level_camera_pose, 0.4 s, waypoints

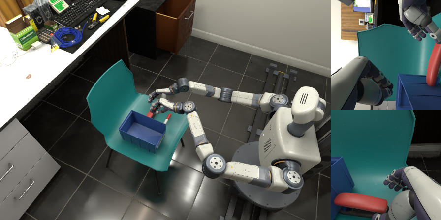R -44 1157 895, -43 72 -54, -83 -9 54, 66, tips 15 6 124, 21 88 126, 4 87 125, -12 88 122, -28 90 109. L -44 1053 760, -76 61 -22, 49 32 -81, 0, tips 14 -40 124, 21 -49 125, 4 -50 125, -12 -51 122, -28 -53 109. Base. Camera 1692, 2 81 59, 100 -2 0
R489789474457572446417491554066t500500500i500500500m500500500r500500500l500500500 L489763440424561478549532419000t500500500i500500500m500500500r500500500l500500500 B500500500

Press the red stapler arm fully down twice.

R489790473457572446417491555066 L481779451421555473544522413001t501496499i500499500m500501500
